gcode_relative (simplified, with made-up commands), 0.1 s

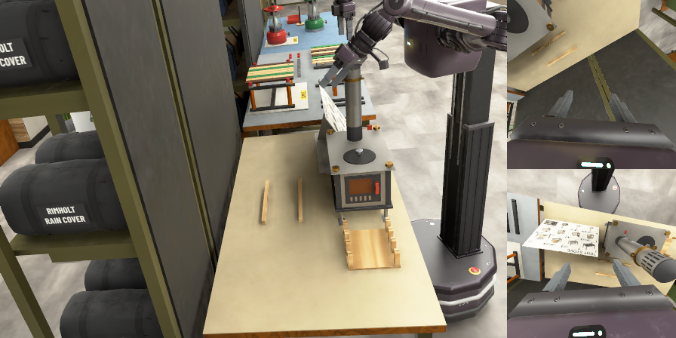R 361 -120 579, 0 0 -100, 0 100 0, 80. L 573 329 566, 63 -23 -74, 64 69 33, 70. Base. Camera 980 1650 1061, -9 -87 -48, -97 18 -14

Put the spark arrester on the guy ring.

M2
